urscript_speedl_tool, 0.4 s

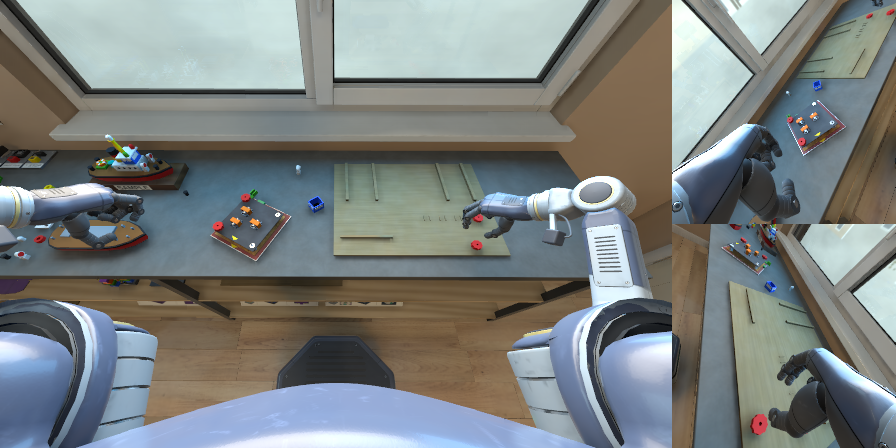R 383 536 328, -1 100 1, -76 -1 65, 40, tips 14 19 124, 24 74 126, 7 75 125, -10 40 66, -21 39 60. L -420 401 243, 1 100 0, -48 0 -88, 21, tips 17 -22 107, 17 -72 108, 6 -43 74, -10 -40 66, -21 -39 60. Base. Head 0 57. Camera 633, 0 84 54, 100 0 0

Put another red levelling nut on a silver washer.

speedl(in_tool([-0.029, -0.065, 0.089, 0.02, 0.01, -0.40]), a=5) # right
rq_move(148) # right
set_thumb([0.000, 0.000, 0.000]) # right
set_index([0.000, 0.000, 0.000]) # right
set_middle([0.000, 0.000, 0.000]) # right
set_ring([0.000, 0.000, 0.000]) # right
set_little([0.000, 0.000, 0.000]) # right
speedl(in_tool([0.001, 0.000, 0.000, 0.00, 0.00, 0.00]), a=5) # left
rq_move(200) # left
set_thumb([0.000, 0.000, 0.000]) # left
set_index([0.000, 0.000, 0.000]) # left
set_middle([0.000, 0.000, 0.000]) # left
set_ring([0.000, 0.000, 0.000]) # left
set_little([0.000, 0.000, 0.000]) # left
set_base([0.000, 0.000, 0.000])
set_head([0.00, 0.00])
